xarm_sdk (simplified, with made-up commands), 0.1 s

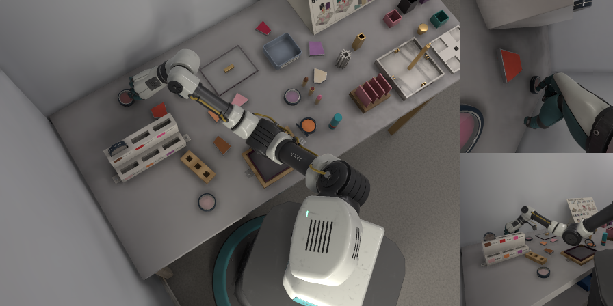R 684 -347 28, 57 -27 -77, 40 92 -2, 46, tips 15 5 124, 15 89 126, 6 44 74, -10 40 66, -22 39 59. Base. Camera 217 169 1485, 8 -27 -96, -93 -37 3
arm.set_servo_cartesian([683.5, -346.8, 28.0, -178.4, 39.4, 157.3])
arm.set_gripper_position(409)
arm.move_thumb(14.9, 5.1, 124.4)
arm.move_index(15.2, 89.0, 125.8)
arm.move_middle(6.0, 43.6, 74.2)
arm.move_ring(-9.9, 39.9, 66.1)
arm.move_little(-21.7, 39.0, 59.2)
base.move(0.0, 0.0, 0.0)

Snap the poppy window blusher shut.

arm.set_servo_cartesian([685.7, -347.0, 48.2, -176.6, 38.5, 157.9])
arm.set_gripper_position(403)
arm.move_thumb(14.8, 5.2, 124.4)
arm.move_index(20.0, 88.5, 126.3)
arm.move_middle(6.0, 43.8, 74.0)
arm.move_ring(-10.0, 39.9, 66.3)
arm.move_little(-21.5, 39.1, 58.8)
base.move(0.2, 0.0, 0.0)
